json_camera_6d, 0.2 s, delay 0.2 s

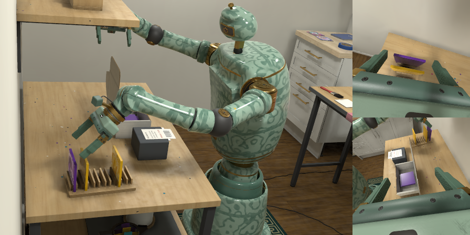R -249 -306 1775, 13 88 -45, -94 -4 -34, 110. L -289 80 1329, -75 66 1, -38 -44 81, 110. Base. Camera 828, 13 -89 -43
{"right": {"position": [-0.249, -0.306, 1.775], "rotation": [0.320, -0.471, -0.822, -0.939, -0.039, -0.343], "gripper": 0.110}, "left": {"position": [-0.289, 0.080, 1.329], "rotation": [-0.546, -0.605, -0.580, -0.375, -0.442, 0.815], "gripper": 0.110}, "base": [0.000, 0.000, 0.000]}

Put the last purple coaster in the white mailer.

{"right": {"position": [-0.249, -0.306, 1.775], "rotation": [0.320, -0.471, -0.822, -0.939, -0.039, -0.343], "gripper": 0.110}, "left": {"position": [-0.311, 0.110, 1.338], "rotation": [-0.549, -0.615, -0.566, -0.363, -0.435, 0.824], "gripper": 0.110}, "base": [0.000, 0.000, 0.000]}
